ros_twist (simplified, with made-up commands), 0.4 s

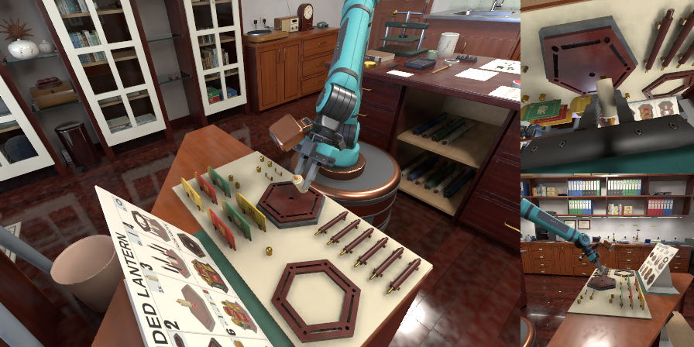R 712 172 104, 55 -8 -83, 13 99 -1, 26. Base. Camera 1198 474 546, -59 -55 -58, -65 76 -5

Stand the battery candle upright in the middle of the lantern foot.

twist: {linear: {x: 0.002, y: -0.039, z: 0.002}, angular: {x: -0.13, y: -0.64, z: -0.26}}
gripper: {position: 0.000}
cmd_vel: {linear: {x: 0.000, y: 0.000}, angular: {z: 0.000}}
